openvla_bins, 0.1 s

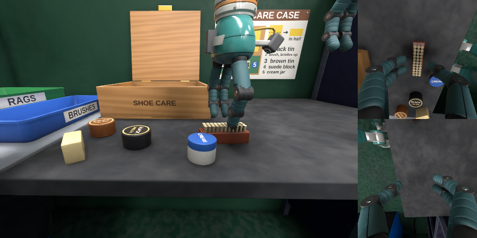R 293 -129 225, 1 95 30, 1 -30 95, 63, tips 0 -41 145, 12 40 147, -12 40 147. L 85 -10 265, 1 95 30, 7 30 -95, 44, tips 0 31 146, 12 -30 146, -12 -30 146. Base. Head 0 17. Camera 124, 0 -96 -29

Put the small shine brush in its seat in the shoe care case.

128 128 128 128 128 128 129 128 128 128 128 128 128 128 128 128 128 130 129 128 128 128 88 128 128 128 128 128 128 128 128 128 128 128 128 128 128
